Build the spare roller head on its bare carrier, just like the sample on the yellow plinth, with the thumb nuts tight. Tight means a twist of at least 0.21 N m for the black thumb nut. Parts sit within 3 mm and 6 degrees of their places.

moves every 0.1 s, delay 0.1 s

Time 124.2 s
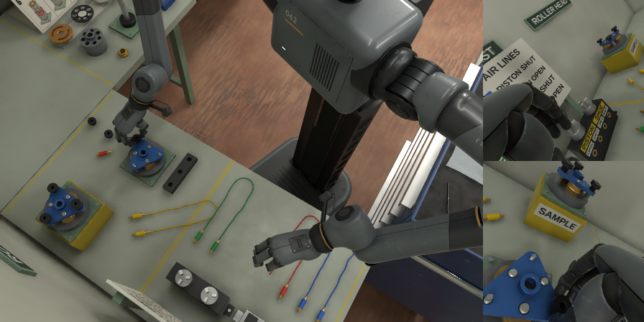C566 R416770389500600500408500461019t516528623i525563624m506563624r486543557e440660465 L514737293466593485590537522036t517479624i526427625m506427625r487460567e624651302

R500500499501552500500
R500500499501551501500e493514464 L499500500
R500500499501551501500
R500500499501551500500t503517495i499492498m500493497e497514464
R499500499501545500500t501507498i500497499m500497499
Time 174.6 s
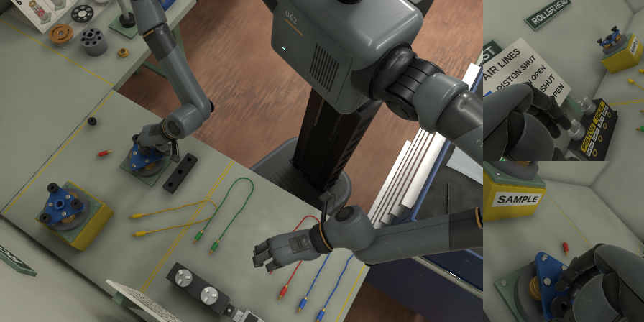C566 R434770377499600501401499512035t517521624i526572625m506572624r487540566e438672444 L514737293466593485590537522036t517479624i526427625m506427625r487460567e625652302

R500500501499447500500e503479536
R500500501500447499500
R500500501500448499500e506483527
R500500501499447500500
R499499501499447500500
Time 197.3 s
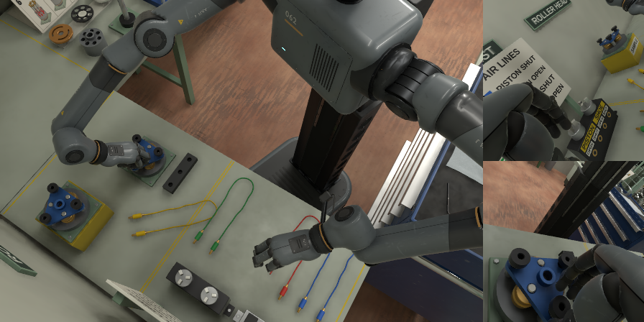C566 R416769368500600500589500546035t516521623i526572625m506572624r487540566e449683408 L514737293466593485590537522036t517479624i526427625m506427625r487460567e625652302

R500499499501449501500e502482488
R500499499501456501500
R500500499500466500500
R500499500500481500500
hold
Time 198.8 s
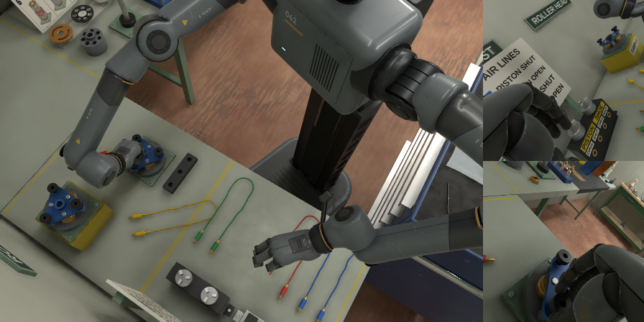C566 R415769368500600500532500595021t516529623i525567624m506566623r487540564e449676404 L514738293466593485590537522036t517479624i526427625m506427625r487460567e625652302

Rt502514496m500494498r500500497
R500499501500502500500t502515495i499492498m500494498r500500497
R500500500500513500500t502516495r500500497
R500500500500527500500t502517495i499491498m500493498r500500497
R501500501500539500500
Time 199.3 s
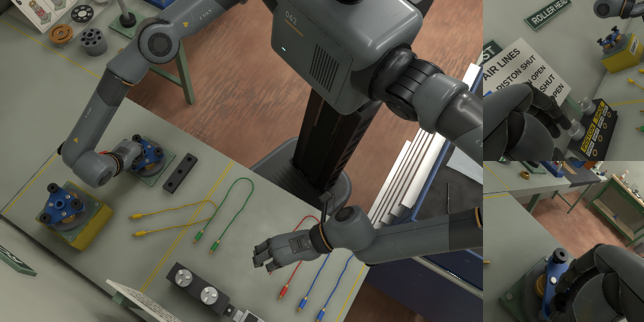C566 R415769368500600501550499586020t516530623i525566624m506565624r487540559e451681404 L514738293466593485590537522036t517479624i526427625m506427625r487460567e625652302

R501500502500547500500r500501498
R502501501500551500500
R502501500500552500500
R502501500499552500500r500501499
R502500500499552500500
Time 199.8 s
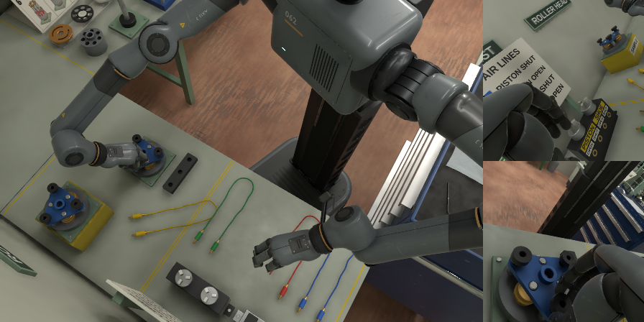C566 R415769368499600501598500520020t516529623i525566624m506564624r487541557e449687410 L514738293466593485590537522036t517479624i526427625m506427625r487460567e625652302

R502500500499552500500
R502500499499552500500e483481558
R502500499499552500500
R502500499499552500500
R502500499499552500500
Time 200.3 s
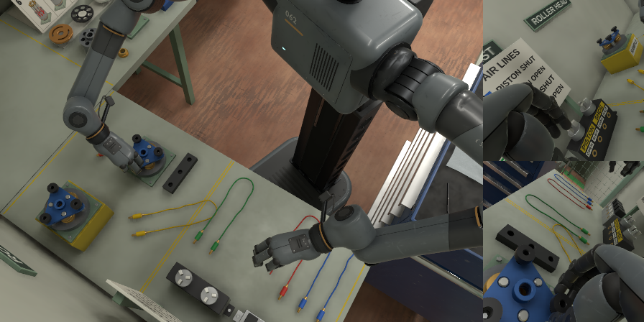C566 R415769368499600502570502429020t516529623i525565624m506564623r487542557e439678440 L514737293466593485590537522036t517479624i526427625m506427625r487460567e625652302

R502500499499552500500
R502500499499552500500
R502500498499551501500
R503500497499549500500
R503499496498546500500e497455468
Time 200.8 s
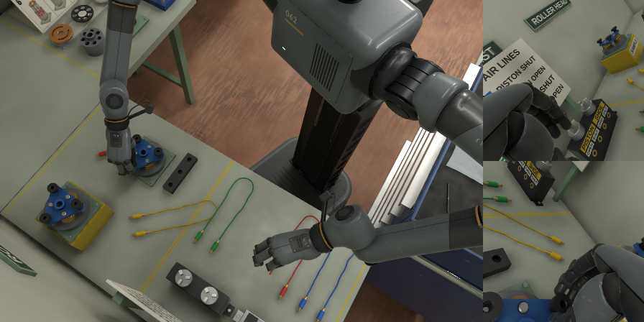C566 R415769369500600501481501402020t516529623i525565624m506565624r487542557e438666456 L514737293466593485590537522036t517479624i526427625m506427625r487460567e625652302

R501499496499547500500e499465462
R500499497500550501500t505519494i500495498r500501500e500485471
R500499499501552502500e499508484
R500499499502552501500e498524491
R500499499502552500500
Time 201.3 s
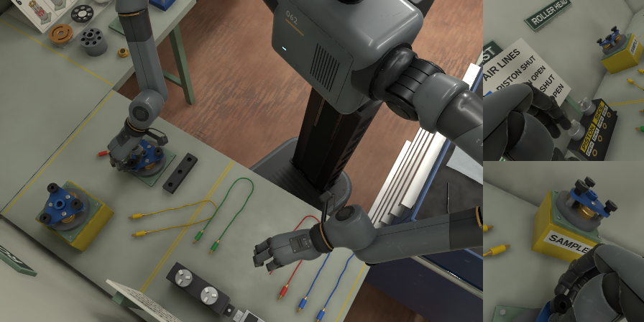C566 R415769368500600499406500466020t516528623i525565624m506564624r486543556e437658442 L514737293466593485590537522036t517479624i526427625m506427625r487460567e625652302

R499499499501552500500
R499499499501552501500
R499499499501552501500t503517495m500495498e505517466
R499499499501546500500t501508498i500497499m500498499 L499500500
R499498500501537500500t500499500i500499500m500499500
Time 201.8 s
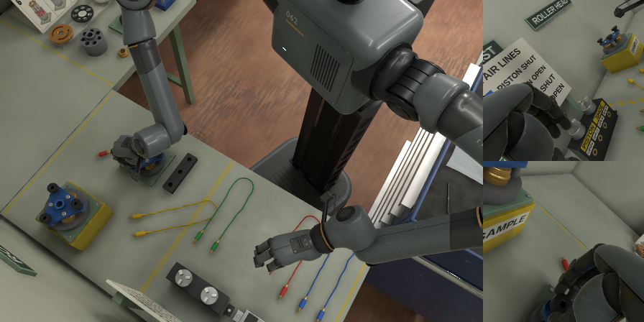C566 R415769368500600499414500550020t517529623i525565624m506565624r486543556e438666430 L514738293466593485590537522036t517479624i526427625m506427625r487460567e625651302

R499498500501523500500i500501500m500501500
R500499500501509500500t501499500i500502500
Rt501499500i500503500m500502500
R500499500t501497500i500504500m500504500
Rt500496500i500502500
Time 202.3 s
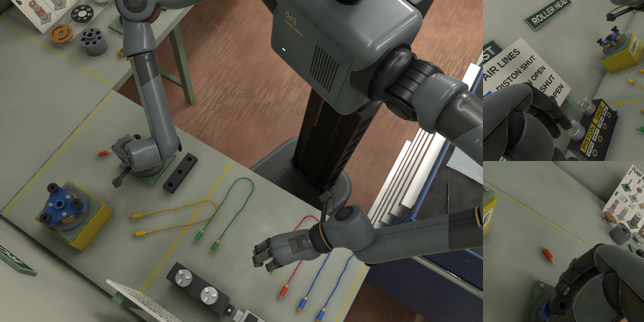C566 R415769368500600500431500573027t517525623i526569624m506568624r486543556e439670424 L514737293466593485590537522036t517479624i526427625m506427625r487460567e624651302

Rt500497500m500503500
R500500500500498500500i500501500m500502500r500499504
R501499500500488500500i500502501m500502501r500499505e498493503
R501499499500475500500i500502501r500499505 L501500500
R501499499500462500500t500499500m500501500r500499505
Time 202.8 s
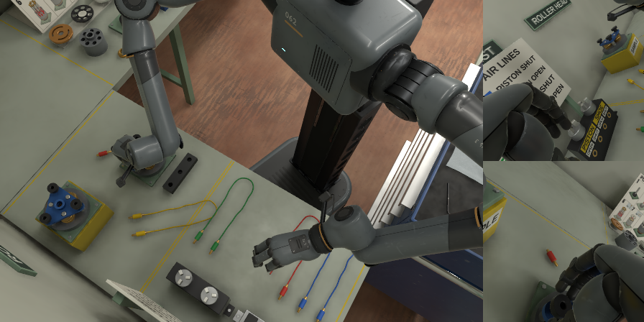C566 R415769368500600501423500563033t517522623i526571624m506571624r487542561e439669425 L514737293466593485590537522036t517479624i526427625m506427625r487460567e624651302

R501500501500453500500i500501500m500501500r500499505e495484527
R501500502500448500500r500499504
R501500501499447500500e497484534
R501501501499447500500
R501500500499448500500e500495539
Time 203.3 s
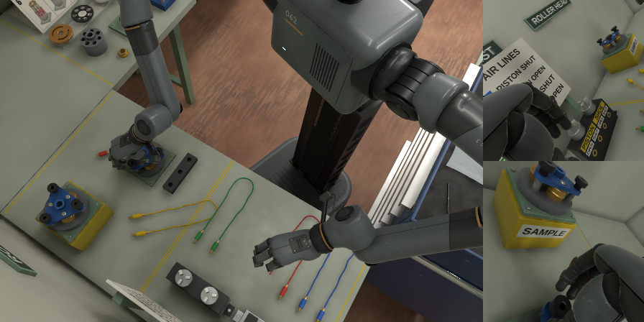C566 R415769368499600501405500468035t517521623i526572625m506572625r487540567e437660443 L514737293466593485590537522036t517479624i526427625m506427625r487460567e625652302

R501500501499448500500
R500500502500447500500
R500500501500447499500
R499500501499448499500
R499500501499448499500
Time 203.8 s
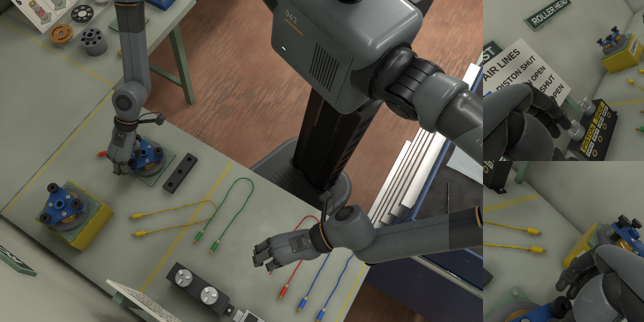C566 R416769368499600501475501403035t517521623i526572625m506572625r487540567e438661454 L514737293466593485590537522036t517479624i526427625m506427625r487460567e625652302

R499500501500447500500e499517490
R499500500500447500500
R499501501500448499500
R499500500500448499500
R499499499501448499500
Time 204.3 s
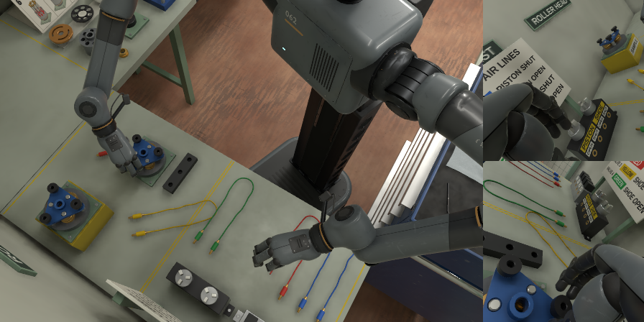C566 R416769369499600500560501420035t517521623i526572625m506572625r487540567e437668446 L514737293466593485590537522036t517479624i526427625m506427625r487460567e625651302

R500499499501448500500
R500500498500448500500
R499500499501448500500
R500499498501447500500
R500499498501447500500
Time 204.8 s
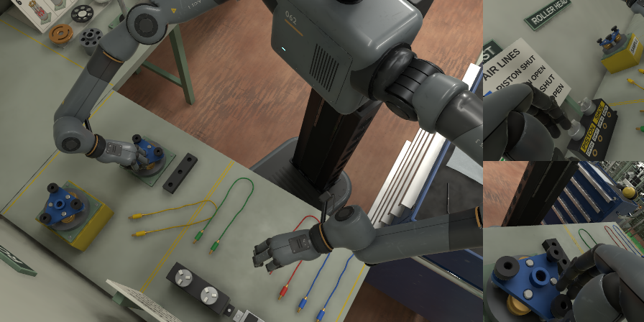C566 R415769368500600500599500516035t517521623i526572625m506572625r487540567e446683414 L514737293466593485590537522036t517479624i526427625m506427625r487460567e625651302

R501500498501448500500
R501500499501448500500
R500499499500448501500t500501500i500498500m500498500e497475489
R499499499500455501500t500507500i499492500m500492500
R499498498500465500500t500509500i499492500m500492500
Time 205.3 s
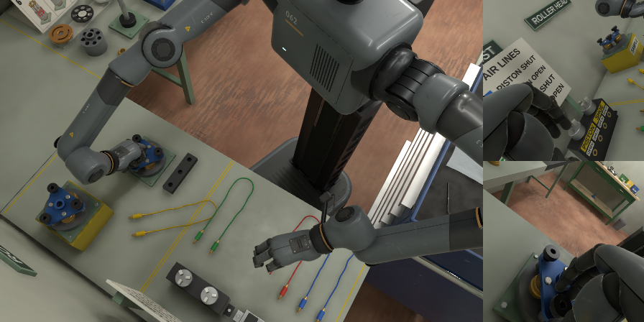C566 R415769368500600500551500586033t517522623i526571625m506571625r487540567e451682404 L514737293466593485590537522036t517479624i526427625m506427625r487460567e625652302

R500499500500480500500t501505499i500498499m500498499r500500499
R500500499500493500500t501510498i500496499m500496498r500500497
Rt501517496i499492498m500493497
Rt501517495m500492497r500500497
Rt501517495i499490497m500491497r500500497
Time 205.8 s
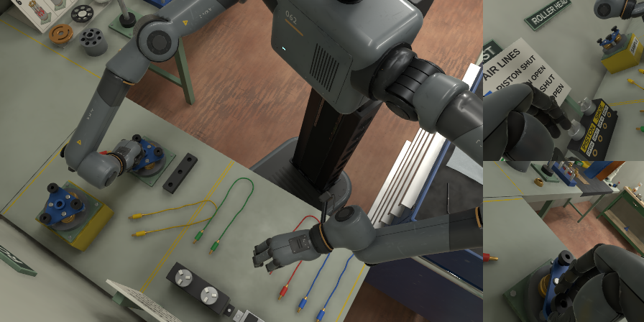C566 R414769368500600501528499596020t517529623i525566624m506566624r487540564e450676403 L514737293466593485590537522036t517479624i526427625m506427625r487460567e625652302

R501499500500502500500m500490497r500500497
R501500500500512500500r500500497
R501500500500525500500r500500497
R502500500500538500500
R502501500500547500500r500501498
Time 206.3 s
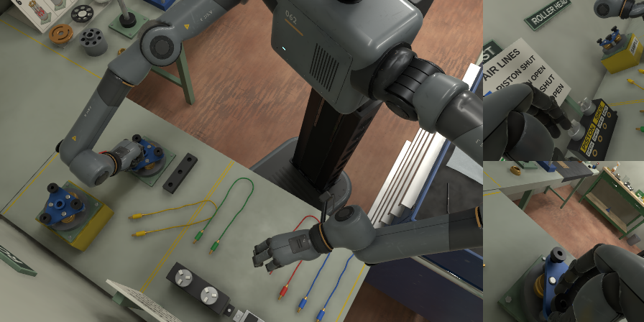C566 R414769368500600501553499585020t517529623i525565624m506566624r487541559e451680404 L514737293466593485590537522036t517479624i526427625m506427625r487460567e625652302

R502501500500551500500
R503501500500552500500
R503501500499552500500m500491497r500501499e466479545 Le498498499
R502501499499552500500
R502499498499557500500
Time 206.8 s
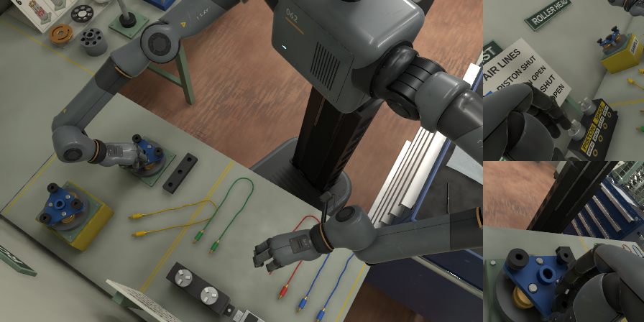C566 R415770369499600501600501497019t516528623i525564624m506564624r487542557e445685419 L514738293466593485590537522036t517479624i526427625m506427625r487460567e624651302

R501499499499555500500
R501498499499552500500
R501499498499552500500e493483553
R501499498499552500500t503519494i500493498m500493497
R501499499499552501500
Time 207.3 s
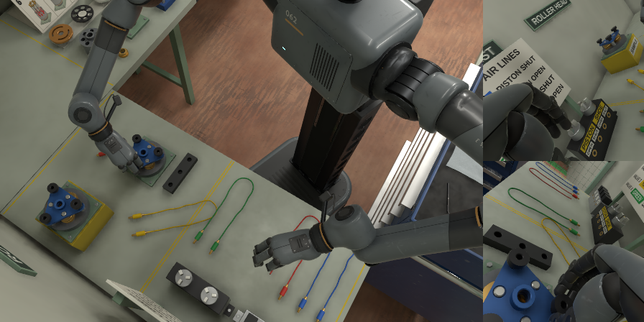C566 R416770369500600502558502419020t516528623i525564624m506564624r486542557e438677444 L514737293466593485590537522036t517479624i526427625m506427625r487460567e624651302

R500499499499552501500
R500499498499552500500
R501499497499550500500
R502499497499547500500e496457468
R501498497499546500500
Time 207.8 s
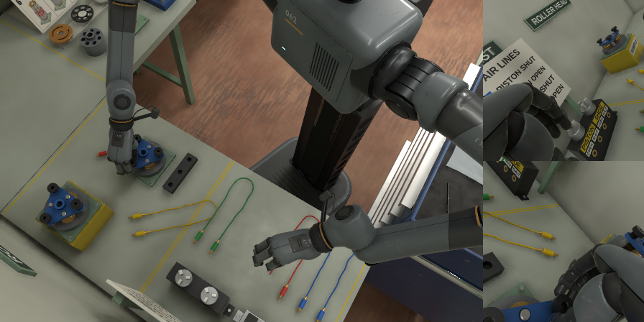C566 R416770368501600500466500406020t515528623i525563624m506565624r486542557e438662454 L514737293466593485590537522036t517479624i526427625m506427625r487460567e624651302

R499498498500548501500e501475462
R498498498501550501500e500498478
R498498499501551501500e498518492
R499498500502552500500e499526489
R499498500502552500500
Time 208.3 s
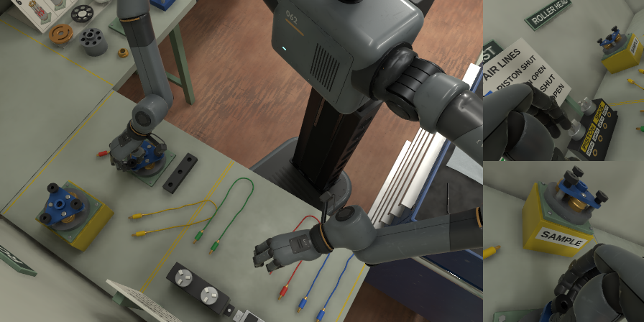C566 R415769368500600499404500471019t515529623i525564624m506565624r486542557e437656441 L514737293466593485590537522036t517479624i526427625m506427625r487460567e624651302

R498498500501552500500e503516469
R498498500501552501500 L500499500
R499497500501548501500t502509498i500496500m500496499
R499497500501539500500t500501500i500501500m500499500e506512477
R499498500500526500500t500499500m500501500
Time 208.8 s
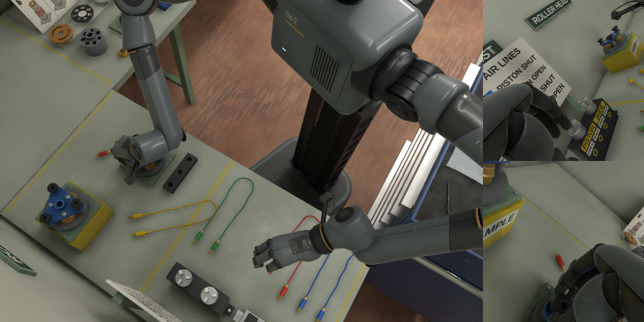C566 R415769368500600500424500565021t516527623i525565624m506566625r486542557e439668425 L514737292466593485590537522036t517479624i526427625m506427625r487460567e624651302

R500498500500512500500t500499500i500502500m500502500 L500500502
Rt500499500i500502500m500502500
Rt500498500i500503500m500503500
R500500499t501495500i500505500m500505500r500499504 L501500499
R500501499500499500500r500499505
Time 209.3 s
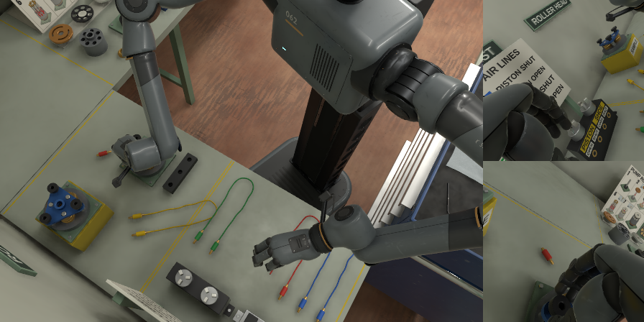C566 R415768368500600500432499573027t516525623i525568624m506569625r487542557e440669423 L514737293466593485590537522036t517479624i526427625m506427625r487460567e624651302

Rt501497500i500503500r500499505
Rr500499505
Ri500501500r500499505
R500499500500498500500
R500500500500487500500
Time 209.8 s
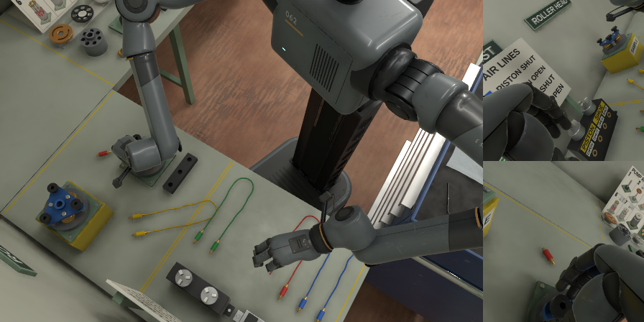C566 R415769368500600501430499572035t517521623i526572624m506572625r487540566e440669423 L514737293466593485590537522036t517479624i526427625m506427625r487460567e624651302

R501500501500473500500
R501501501500461500500e495484521
R501500501500452500500
R501500501499448500500
R501500501499448500500e497485535
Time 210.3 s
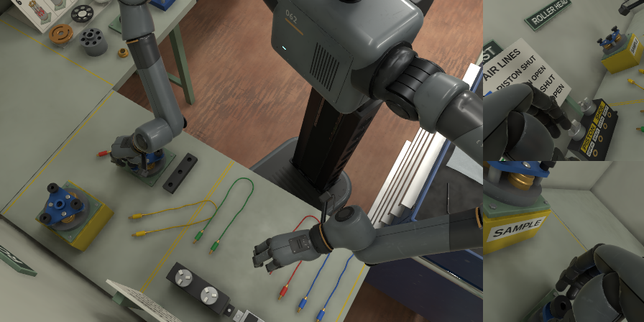C566 R415769368500600501401500515035t517521623i526572624m506572625r487540567e438663431 L514737293466593485590537522036t517479624i526427625m506427625r487460567e625652302

R501500501500448500500e499494537
R501500500500447500500
R500500501499447499500
R499500501499448499500
R499500501499448500500
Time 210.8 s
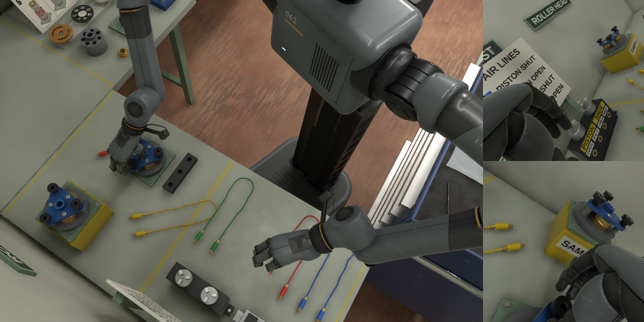C566 R416769368500600501433501426035t517521623i526572624m506572625r487540567e437659450 L514737293466593485590537522036t517479624i526427625m506427625r487460567e624651302

R499499501499447500500
R499500501500447499500e501517501
R499500501500448499500
R499501502500448499500 L500500500
R499500500500448499500
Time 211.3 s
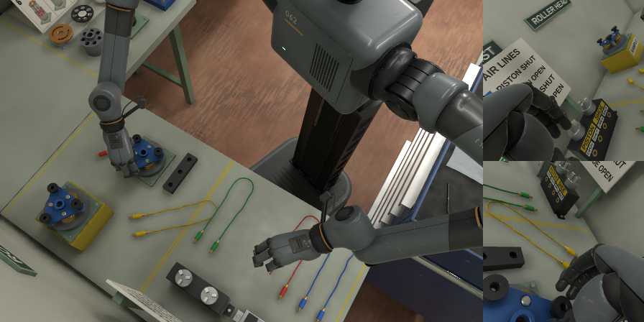C566 R416769368499600501526501403035t517521623i526572624m506572625r487540567e438666453 L514737293466593485590537522036t517479624i526427625m506427625r487460567e624651302

R499500499500448499500
R499499498500448500500
R499499499501448500500
R499499499501448500500
R500499499501448500500
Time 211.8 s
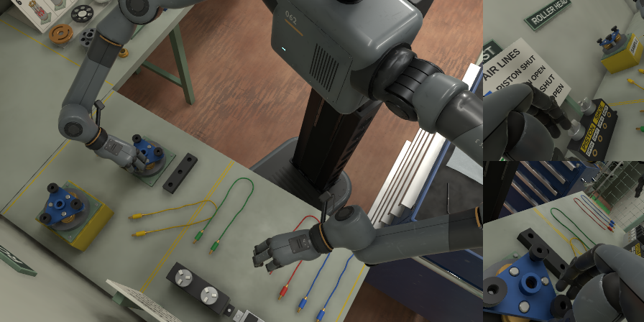C566 R415769369499600500595501469035t517521623i526572624m506572625r487540567e439676431 L514737293466593485590537522036t517479624i526427625m506427625r487460567e624651302

R500500499501447500500
R500499498501447500500
R501499497500448500500
R500499498500448500500
R499499499501449501500t500503500i500499500m500497500
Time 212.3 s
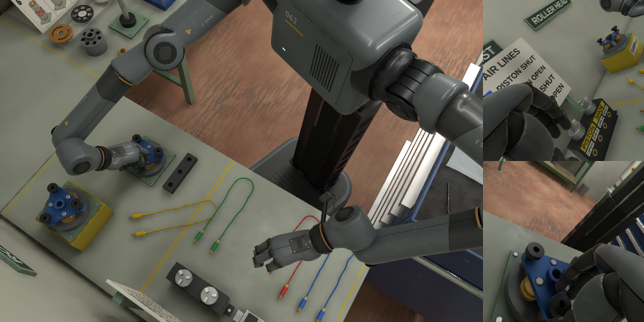C566 R415769368500600500572500570035t517521623i526572624m506572625r487540567e452685405 L514738293466593485590537522036t517479624i526427625m506427625r487460567e624651302

R499499499501456501500t500508500i499493500m500491500e495473495
R499499499500466500500t500511500i499489500m500489500
R499499499500481500500t500504500m500494499
R500499499t500499500i500501500m500498499
R500499499t500507498i500499499m500496498r500500499
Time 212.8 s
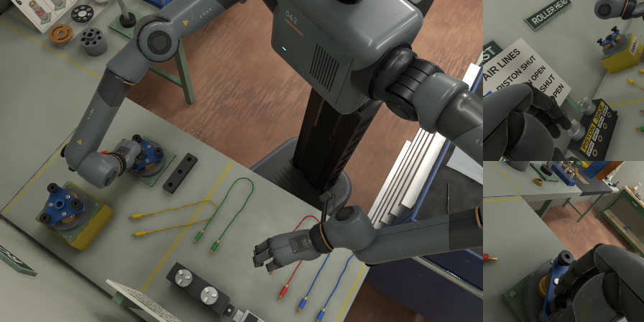C566 R415769368500600501528499596022t517527624i525565625m506565625r487540567e450676403 L514737293466593485590537522036t517479624i526427625m506427625r487460567e624651302

Rt501515496i500495498m500492497r500500497
Rt502519494i499491497m500490496
R500499500500502500500r500500497
R500499500500513500500i499491498m500488496r500500497
R501500500500527500500t502517495r500500497
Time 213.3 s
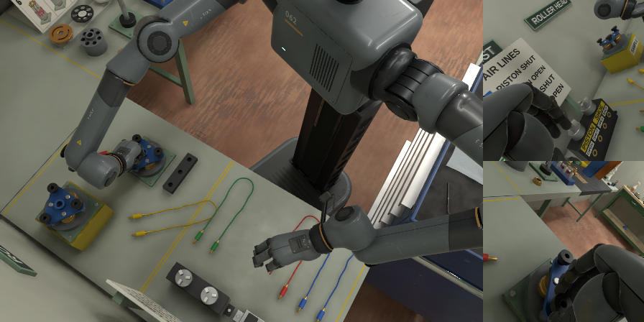C566 R415769368500600501532499595019t517529623i525565624m506565625r487540563e450676403 L514737293466593485590537522036t517479624i526427625m506427625r487460567e624651302

R501500500500539500500r500500497
R501500501499548500500m500489495r500500497
R502500501499552500500
R502501500500552500500r500501498
R501501500500551500500
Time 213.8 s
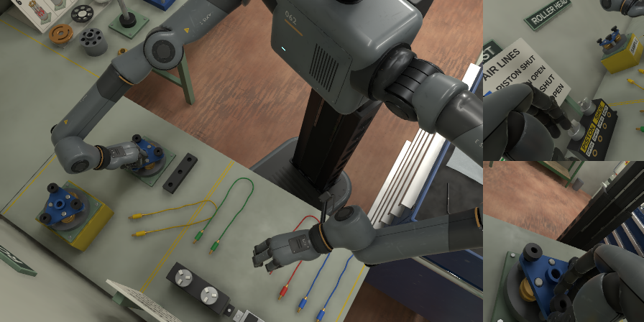C566 R415770368500600501595500531019t517528623i525564624m506563625r487541558e450688410 L514737293466593485590537522036t517479624i526427625m506427625r487460567e624651302

R501500500500552500500
R501500500499552500500t501519494m500491496r500501499
R501500499499552500500
R502499499499552500500
R502499499499552500500e494483555
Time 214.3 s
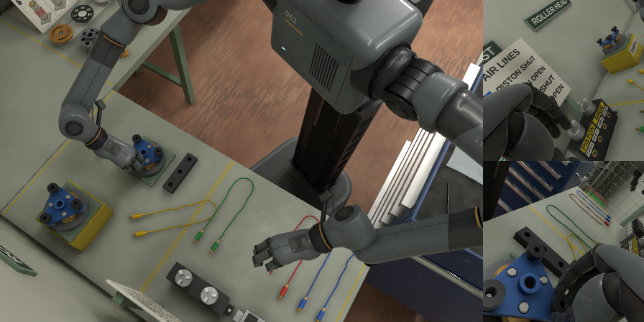C566 R415770368499600502578501438019t517528623i525564624m506563624r487542557e439679440 L514737293466593485590537522036t517479624i526427625m506427625r487460567e624651302

R501500499499552500500
R501499499499552500500
R501499499499552500500
R501500499499551500500
R502500498499547500500
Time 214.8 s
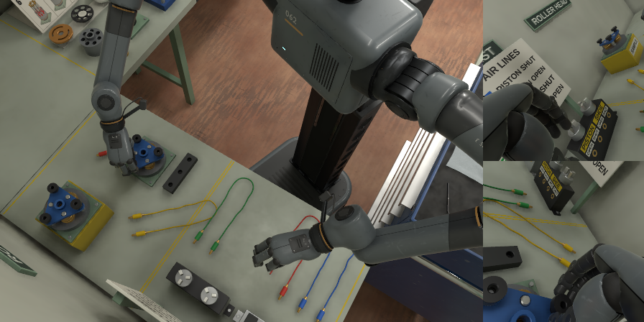C566 R416770368500600501501501400019t516528623i525564624m506564624r487542557e439671456 L514737293466593485590537522036t517479624i526427625m506427625r487460567e624651302

R502499497499542500500e496454467
R502499497500541500500e498458456 Le500500500
R500499498501545500500e501470456
R499499498501549501500e501490469
R499499499502551502500t505520494i500494498r500501500e499512486
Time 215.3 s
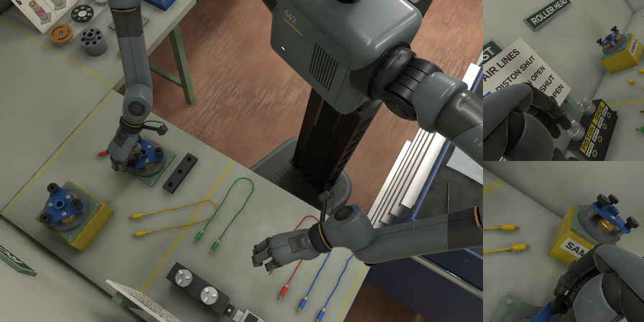C566 R415770368501600498419500442019t515528623i525563624m506564624r487542557e437652440 L514737293466593485590537522036t517479624i526427625m506427625r487460567e624651302

R500499499502552501500e498529493
R500499499502551500500e501531487
R499499499501552500500
R499499499501552500500e505516468 L500500500
R499498499501549500500t502511497i500495499m500494498
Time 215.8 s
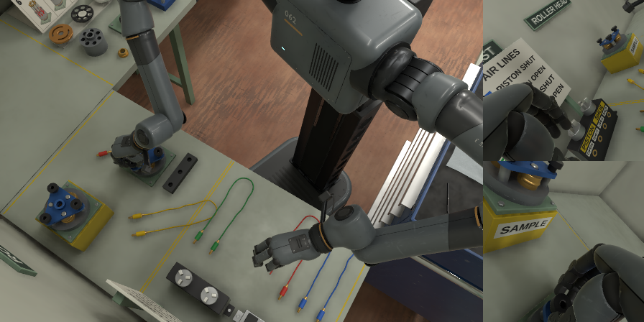C566 R415770368500600500404501526019t517528623i525564624m506564624r486543557e437664434 L514737293466593485590537522036t517479624i526427625m506427625r487460567e624651302

R499498499501541500500t500502500i500499500m500499500
R499498500501529500500t500499500i500501500m500501500
R500499500500514500500t500499500i500501500m500501500
R500499500t500499500i500502500m500502500
Rt500499500i500503500m500503500
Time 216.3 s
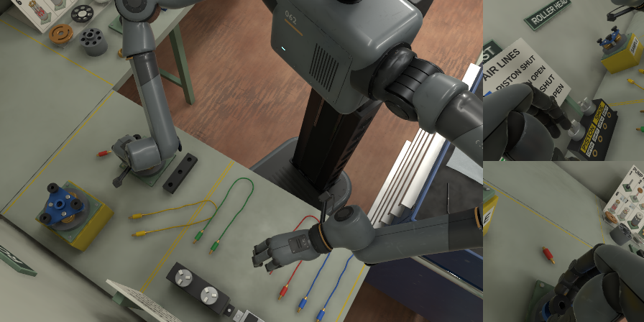C566 R415769368500600500431500573024t517525624i525566625m506566625r486543557e440670424 L514737293466593485590537522036t517479624i526427625m506427625r487460567e625652302

R500500499t500495500i501506500m500507500r500499503
Rt500494500r500499505
R500500498t500497500r500499505 L500500500
R500501498r500499505
Rr500499504
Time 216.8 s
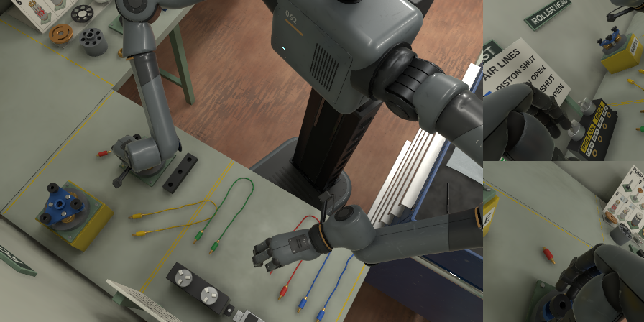C566 R415769368500600500431500572035t517521624i526572625m506573625r487542562e440670424 L514737293466593485590537522036t517479624i526427625m506427625r487460567e624651302

Rr500499504
hold
R499500500
hold
R500500501500490500500
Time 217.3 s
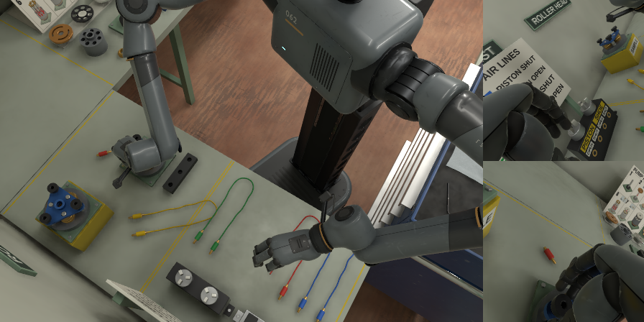C566 R415769368500600500431500572035t517521624i526572625m506573625r487540567e440670423 L514737293466593485590537522036t517479624i526427625m506427625r487460567e624651302

R500499501500476501500e496487510
R500499502500463501500
R501499501500453500500
R502500501500449500500e494485532
R501500500500448500500
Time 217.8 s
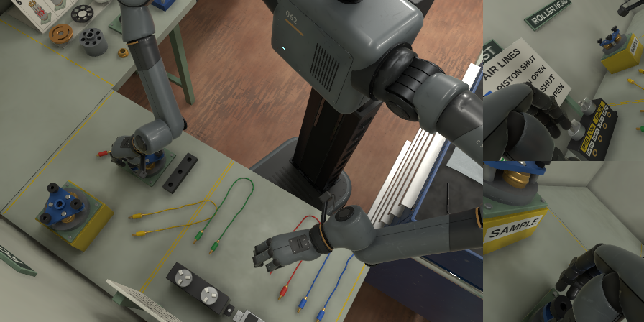C566 R415769368500600501402500519035t517521624i526572625m506573625r487540567e438665431 L514737293466593485590537522036t517479624i526427625m506427625r487460567e625652302

R501501500500447499500
R501500500499447499500
R500500501499448500500
R500500501499448500500
R500500501499447500500
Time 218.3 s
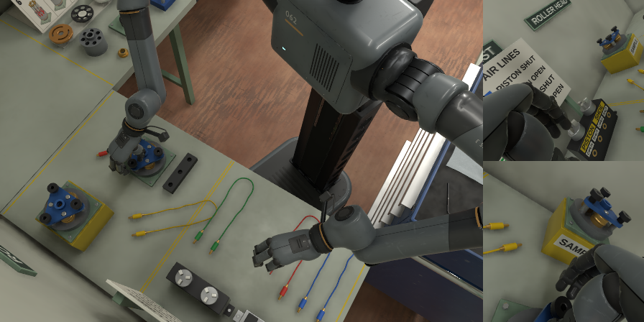C566 R416770368499600501430501428035t517521624i526572625m506573625r487540567e437660449 L514737293466593485590537522036t517479624i526427625m506427625r487460567e624651302

R499500501499447500500
R499500501500448499500
R498500501500448499500
R499500500500448499500
R499500499500448499500
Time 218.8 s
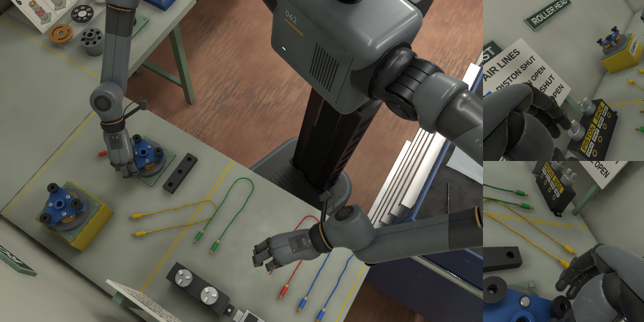C566 R416770368499600501522501402035t517521624i526572625m506573625r487540567e438665452 L514737293466593485590537522036t517479624i526427625m506427625r487460567e624651302

R499500499500448499500
R499500499500448500500
R499500499500448500500
R499499498501447500500
R500500498501447500500
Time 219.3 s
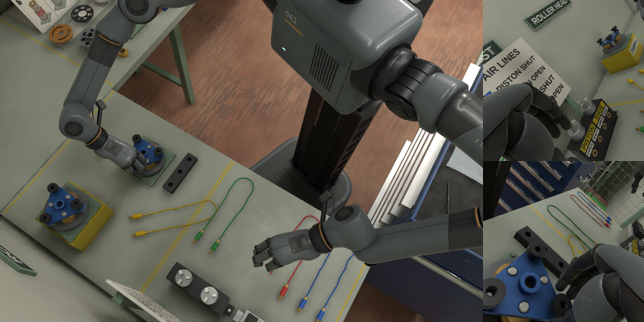C566 R415770368499600500594501465035t517521624i526572625m506573625r487540567e439675431 L514737293466593485590537522036t517479624i526427625m506427625r487460567e624651302

R500500499501448500500
R500500499501451500500
R501499498500453500500e532527465
R501499498500452500500
R500499499501450500500
